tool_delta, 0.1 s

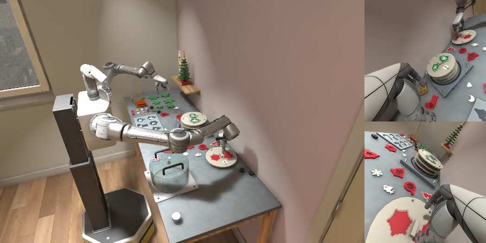R 224 958 1210, 0 100 1, -19 -1 98, 40, tips 12 12 134, 16 90 135, 6 47 80, -11 43 71. L -180 763 1687, 0 100 0, -100 0 9, 43, tips 12 -10 134, 16 -91 135, 7 -47 80, -11 -44 71. Base. Camera 1845, -2 52 85, 100 3 0

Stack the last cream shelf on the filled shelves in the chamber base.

R498489503501500495501t500500500i500500500m500500500r500499500 L500500500t499501500i500501500m500500500r500500500 B500500500
